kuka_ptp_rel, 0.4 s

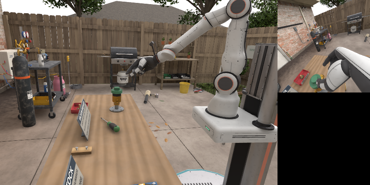R joints 40 -5 134 -44 -13 108, 566 -305 256, 74 19 -64, 24 -97 0, 37, tips 21 26 177, 22 107 178, 9 61 105, -14 57 94, -30 55 85. Torso joints 492. Camera 614 845 460, -10 -95 -28, -100 9 4

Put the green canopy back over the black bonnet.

END
